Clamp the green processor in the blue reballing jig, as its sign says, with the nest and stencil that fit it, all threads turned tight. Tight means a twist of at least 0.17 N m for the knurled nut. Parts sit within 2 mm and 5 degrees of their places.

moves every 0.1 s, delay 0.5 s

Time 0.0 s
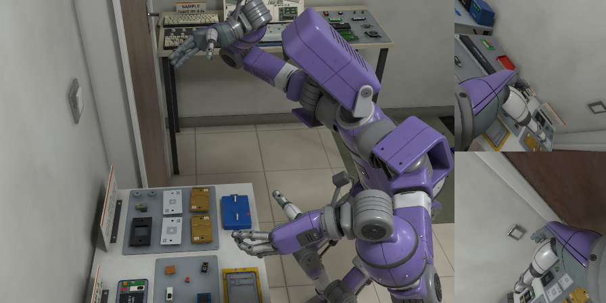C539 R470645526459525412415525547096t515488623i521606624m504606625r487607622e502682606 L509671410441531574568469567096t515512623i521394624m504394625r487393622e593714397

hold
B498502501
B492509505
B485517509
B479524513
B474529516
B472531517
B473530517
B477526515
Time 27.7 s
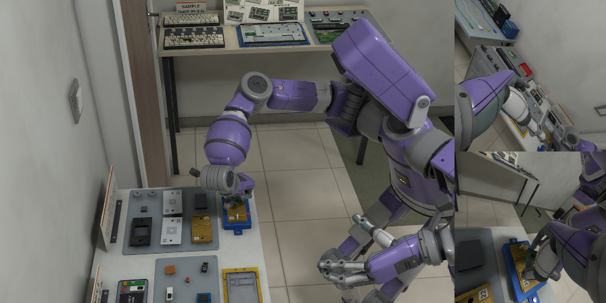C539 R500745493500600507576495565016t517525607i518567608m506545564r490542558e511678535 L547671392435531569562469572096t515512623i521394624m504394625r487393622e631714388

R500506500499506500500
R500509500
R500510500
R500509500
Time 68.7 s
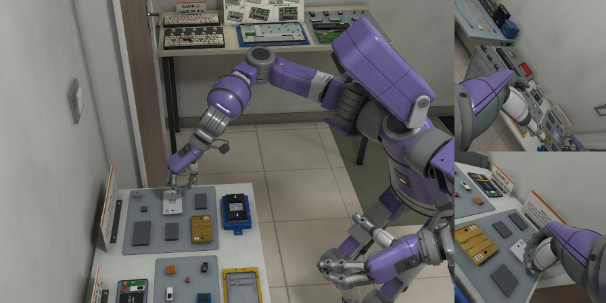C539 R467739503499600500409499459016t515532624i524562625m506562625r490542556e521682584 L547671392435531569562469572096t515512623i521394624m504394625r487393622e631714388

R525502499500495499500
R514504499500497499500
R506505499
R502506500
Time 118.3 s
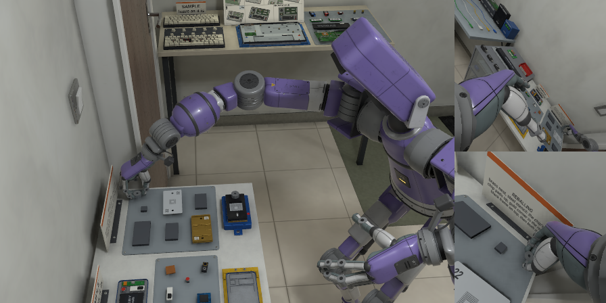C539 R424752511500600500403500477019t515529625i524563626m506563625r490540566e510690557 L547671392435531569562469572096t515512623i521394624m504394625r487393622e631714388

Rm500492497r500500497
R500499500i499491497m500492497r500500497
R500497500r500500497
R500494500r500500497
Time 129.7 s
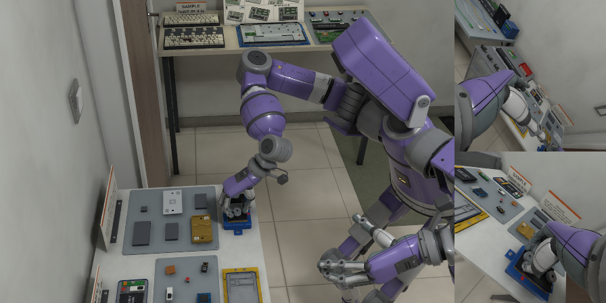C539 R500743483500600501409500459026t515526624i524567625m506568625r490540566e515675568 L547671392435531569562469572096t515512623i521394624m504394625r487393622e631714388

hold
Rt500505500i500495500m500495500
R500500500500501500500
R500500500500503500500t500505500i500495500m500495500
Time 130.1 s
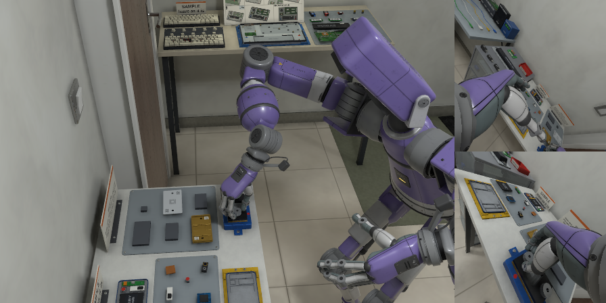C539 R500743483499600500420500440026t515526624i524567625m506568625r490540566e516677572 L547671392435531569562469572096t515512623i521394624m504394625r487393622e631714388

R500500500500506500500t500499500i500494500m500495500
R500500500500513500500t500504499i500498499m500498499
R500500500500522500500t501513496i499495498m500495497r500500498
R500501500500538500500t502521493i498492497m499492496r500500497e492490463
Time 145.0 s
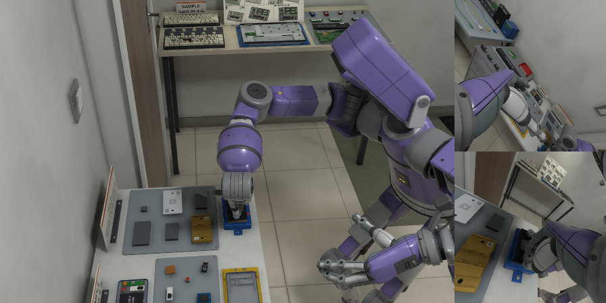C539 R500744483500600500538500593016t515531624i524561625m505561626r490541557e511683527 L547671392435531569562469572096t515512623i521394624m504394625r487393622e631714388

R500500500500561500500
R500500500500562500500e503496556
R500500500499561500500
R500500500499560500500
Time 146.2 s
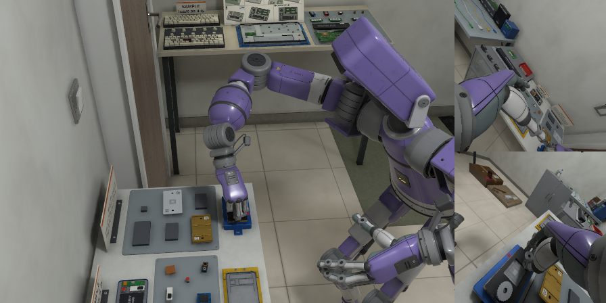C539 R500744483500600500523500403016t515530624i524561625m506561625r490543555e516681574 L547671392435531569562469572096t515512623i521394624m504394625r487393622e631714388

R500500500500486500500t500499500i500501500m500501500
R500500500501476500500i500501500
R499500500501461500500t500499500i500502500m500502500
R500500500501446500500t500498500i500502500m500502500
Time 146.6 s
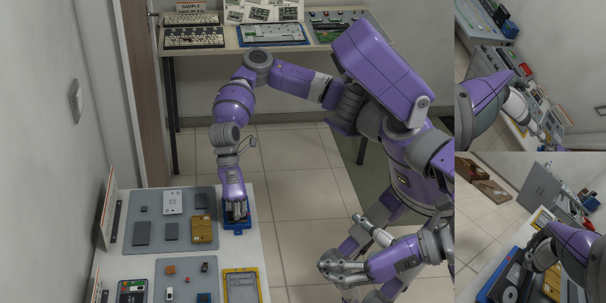C539 R500744483500600500520500402016t515530624i524560625m506560625r490543555e516680574 L547671392435531569562469572096t515512623i521394624m504394625r487393622e631714387

R500501500500440500500t500496500i500503500m500504500
R500500499500439500500t500497500e491504444
R500500499500438500500t500499500i500503500m500503500r500498504
R500500500501438500500t500501500r500499505
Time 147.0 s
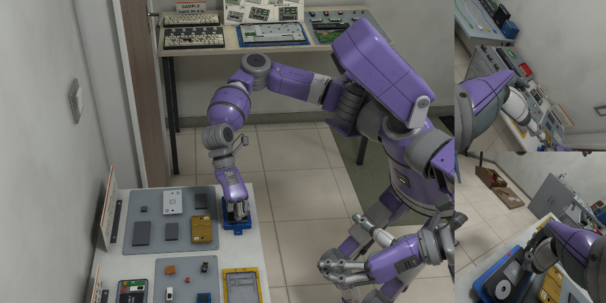C539 R500744483500600500553501415020t515528624i524563626m506562625r490543555e513683568 L547671392435531569562469572096t515512623i521394624m504394625r487393622e631714388

R500500500501438500500r500499505e503497450
R499500500501439501500r500499506e507483458
R499500500500438501500r500499505e509476465
R499499500501437501500r500499504e511471474
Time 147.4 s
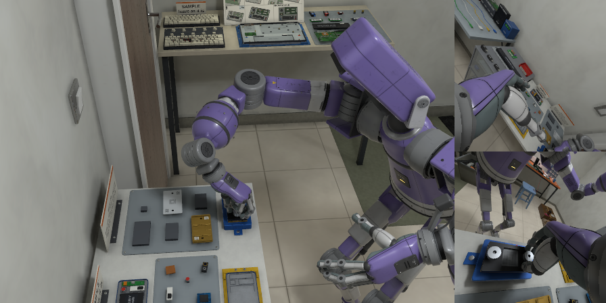C539 R500744483500600499599500486026t515525624i524566625m506566625r490542556e509686545 L547671392435531569562469572096t515512623i521394624m504394625r487393622e631714388

R499499501501438501500r500500502
R499500501500439501500e505480499
R500500501500438500500m501500500
R500500500500438500500
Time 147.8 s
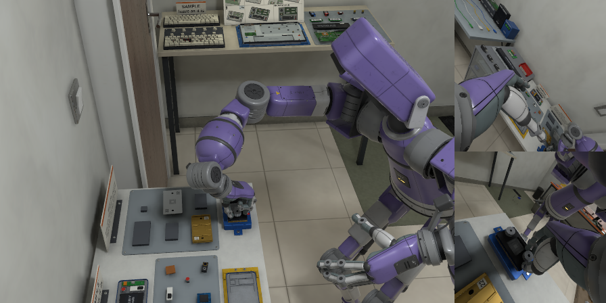C539 R500744483501600499573500569026t515526624i524567625m506567625r490540564e511681528 L547671392435531569562469572096t515512623i521394624m504394625r487393622e631714387

R500500500500439500500e501483522
R500500500500440500500e499488530
R500500500500440500500
R500500500500439500500e496504549
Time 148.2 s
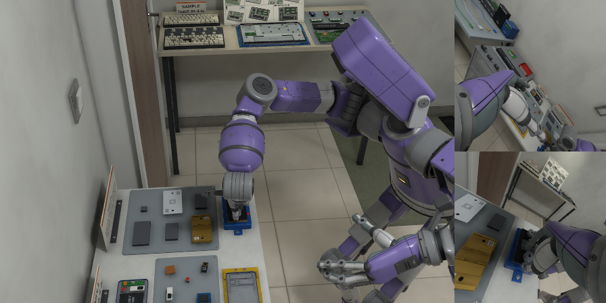C539 R500744483500600500490500600026t515526624i524567625m506567625r490540566e514672526 L547671392435531569562469572096t515512623i521394624m504394625r487393622e631714388

R501500500500439499500e497512558
R501500500500439499500e500521564
R500500500499438500500
R499500500499444500500
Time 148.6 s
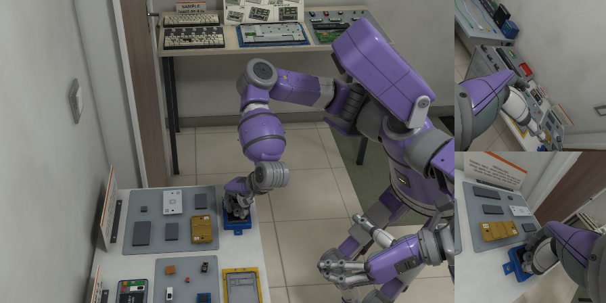C539 R500744483500600500416500555026t515526624i524567625m507567625r490540566e513667538 L547671392435531569562469572096t515512623i521394624m504394625r487393622e631714388

R499500501499463500500
hold
hold
hold
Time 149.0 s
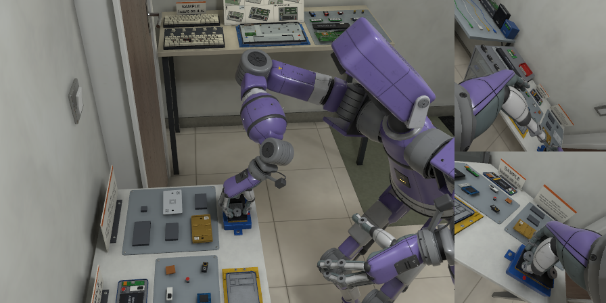C539 R500744483500600501405501469026t515526624i524567625m507567625r490540566e513674563 L547671392435531569562469572096t515512623i521394624m504394625r487393622e631714388

hold
hold
R499500500500500500500
hold
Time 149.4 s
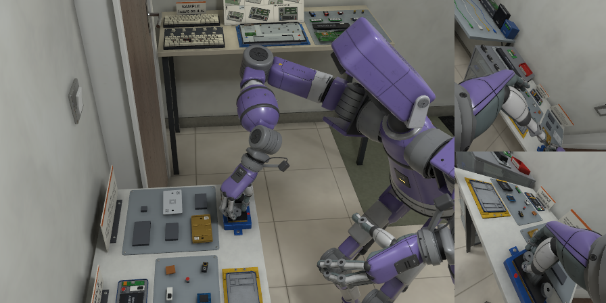C539 R500744483500600500420500440026t515526624i524567625m507567625r490540566e516677571 L547671392435531569562469572096t515512623i521394624m504394625r487393622e631714388

hold
hold
Rt500505500i500495500m500495500
R500500500500501500500
R500500500500503500500t500505500i500494500m500494500
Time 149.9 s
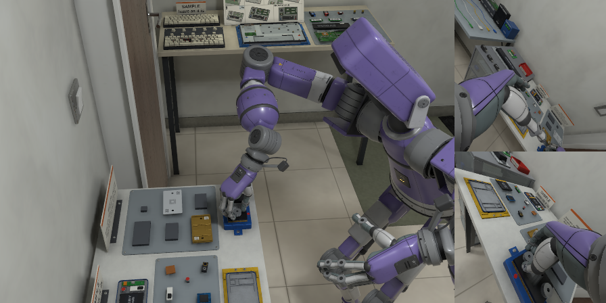C539 R500744483500600500420500440026t515526624i524567625m507567625r490540566e516677572 L547671392435531569562469572096t515512623i521394624m504394625r487393622e631714388

R500500500500507500500t500500499i500494500m500494500
R500501500500513500500t500503499i500499499m499498499
R500501500500522500500t501512497i499496498m499496497r500500499
R500501500500538500500t502520494i498493497m499493496r500500497e492490463
R500500500501553500500t503523493i498490497m500490496
R499499500501561500500r500500497
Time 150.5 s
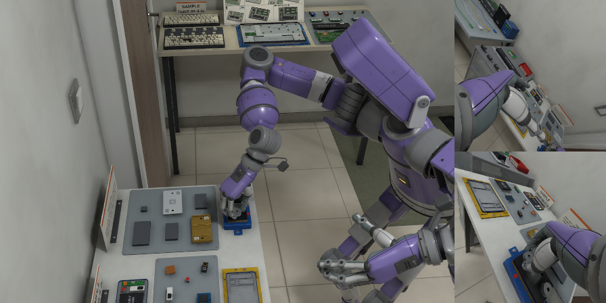C539 R500744483500600500418500443019t515528625i524562626m507563626r490540566e515677571 L547671392435531569562469572096t515512623i521394624m504394625r487393622e631714388

R499500500501562501500r500500497
R499500500501561501500e500498447
R499500500500561500500r500500497
R499499500500562500500
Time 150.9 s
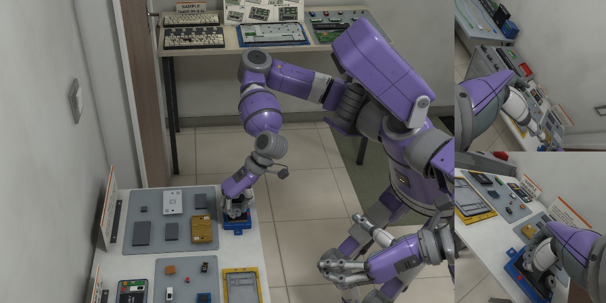C539 R500744483501600499402500481016t514530624i524561625m506561625r490540564e512674557 L547671393435531569562469572096t515512623i521394624m504394625r487393622e631714387

R499500500500563500500r500501497e502511470
R499500500501561500500
R499500500500562500500
R499500500500562500500t506522493r500501499
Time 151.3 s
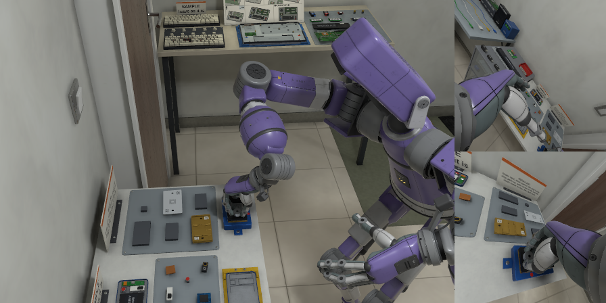C539 R500744483500600500424500565016t514530624i524560625m507561625r490540561e512674536 L547671392435531569562469572096t515512623i521394624m504394625r487393622e631714388

R499500500500562500500
R499500500499562500500
R499500500499563500500t505521493i498490496m499490495r499501499e495505524
R499500500499562500500
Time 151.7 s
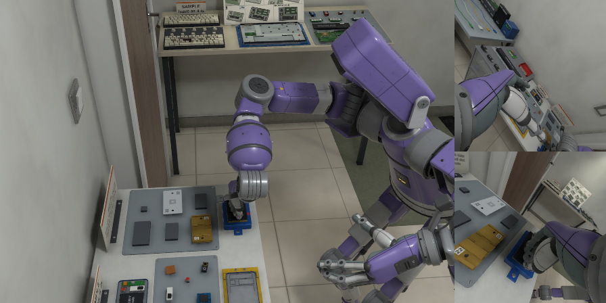C539 R500744483500600500504500600016t513531624i524560625m507561625r490541557e512680526 L547671392435531569562469572096t515512623i521394624m504394625r487393622e631714387

R499500500499562500500
R499500501499563500500
R499500501499561500500
R500500500499563500500e507494560
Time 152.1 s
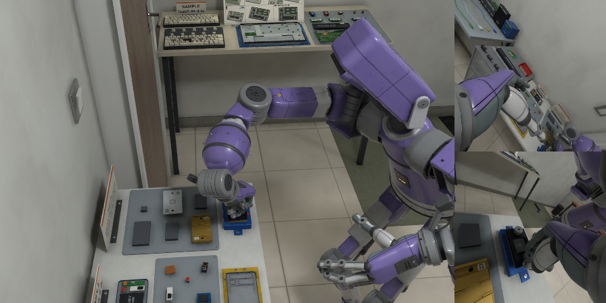C539 R500744483500600500580500560016t515531624i524561625m507561625r490542557e510684531 L547671392435531569562469572096t515512623i521394624m504394625r487393622e631714387

R500500500499561500500
R500500500499559500500
R500500500498556501500
R500499500498539500500e512487526
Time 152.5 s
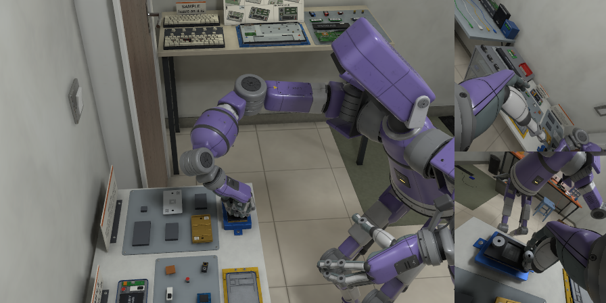C539 R500744483500600501597501474015t516531624i524561625m506561625r489543556e510685551 L547671392435531569562469572096t515512623i521394624m504394625r487393622e631714388

R500499500498516500500t502521493
hold
hold
R500499500499498500500t503519494i498491497m500492497
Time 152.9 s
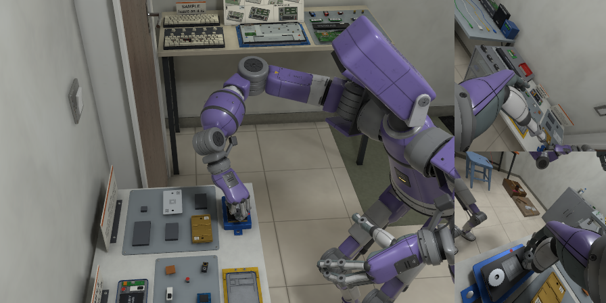C539 R500744483500600502543502410015t516531624i524561625m506561625r489543556e515680571 L547671392435531569562469572096t515512623i521394624m504394625r487393622e632714388

R500499499500495500500t501509498i499496499m500496499
R500500499500487500500t500499500i500501500m500500499
R500500500500476500500m500501500
R500500500500460500500t500499500i500501500m500502500
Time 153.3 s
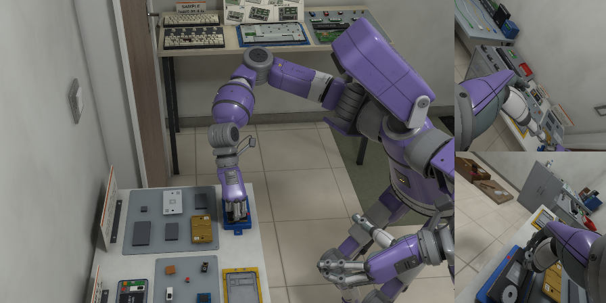C539 R500744483500600500520500402015t515531624i524561625m506561625r489543556e516678573 L547671392435531569562469572096t515512623i521394624m504394625r487393622e631714388

R500500500500447500500t500499500i500502500m500502500
R500500500500440500500t500497500i500503500m500503500
R500500500500439500500
R500500500500439500500m500503500r500499503e495501442
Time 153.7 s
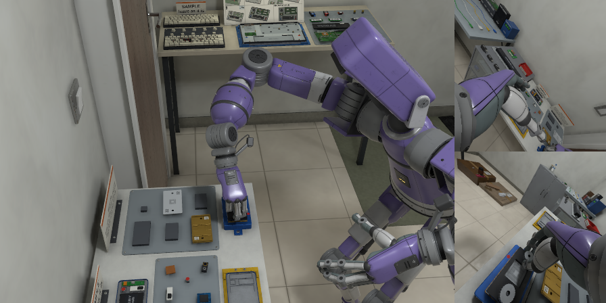C539 R500744483500600500533500406018t516529625i524563625m506562625r489543556e515680570 L547671392435531569562469572096t515512623i521394624m504394625r487393622e631714388

R500500500500439500500r501498506
R499500500501438501500t499500500r501497507
R499501500501439501500r500499506e506491459
R499500499501439501500i499501500r500500504e509478466 Le498501500
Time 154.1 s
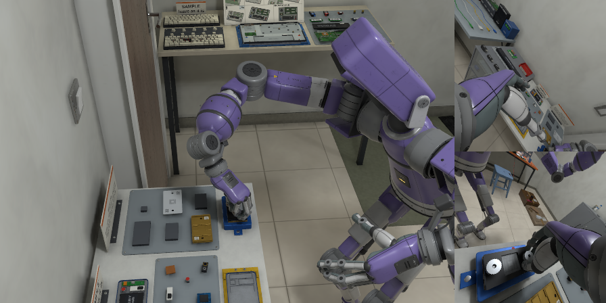C539 R500744483500600500589500455024t516527625i524566625m506565625r489543556e510685551 L547671392435531569562469572096t515512623i521394624m504394625r487393622e631714388

R499499500501438501500e510474475
R499499500500437501500
R499500501500439501500r500500501e506478496
R500500501500440501500e506474504
